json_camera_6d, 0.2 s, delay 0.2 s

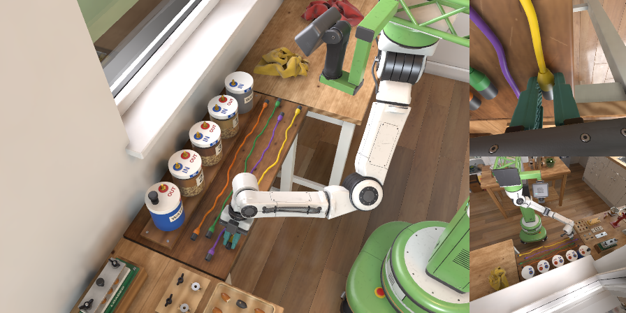R -14 275 1343, -20 81 55, 91 37 -21, 18. Base. Camera 2041, -5 -62 -78
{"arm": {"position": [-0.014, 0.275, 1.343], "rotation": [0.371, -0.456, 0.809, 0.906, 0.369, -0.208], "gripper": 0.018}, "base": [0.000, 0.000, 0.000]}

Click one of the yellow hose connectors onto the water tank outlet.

{"arm": {"position": [-0.013, 0.263, 1.327], "rotation": [0.369, -0.444, 0.816, 0.905, 0.371, -0.207], "gripper": 0.000}, "base": [0.000, 0.000, 0.000]}
